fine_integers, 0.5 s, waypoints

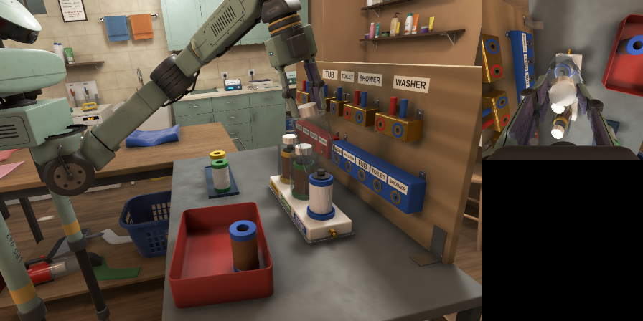R 804 -161 319, 23 -7 -97, -97 -9 -22, 42. Base. Camera 597 -746 435, 9 93 -35, 99 -13 -9
80369,-16060,31901,-22246,20404,-3370,4162,0,0,0

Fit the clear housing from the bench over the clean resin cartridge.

80863,-14174,31144,-22203,20369,-3270,3311,-14,0,-1
